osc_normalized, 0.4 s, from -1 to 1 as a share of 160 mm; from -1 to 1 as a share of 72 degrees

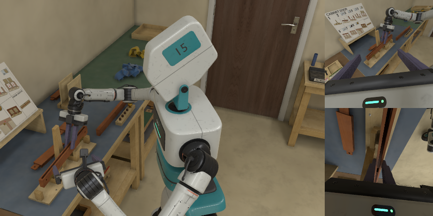R 523 -282 132, 24 37 -90, -86 50 -3, 20. L 476 90 353, 21 -87 -44, -97 -24 0, 128. Base. Camera 382 1006 1194, -20 -80 -56, -97 22 2

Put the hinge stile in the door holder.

[0.004, -0.005, -0.031, 0.012, 0.014, -0.018, 1.00, 0.000, 0.000, 0.000, 0.000, 0.000, 0.000, -1.00, 0.000, 0.000, 0.000]
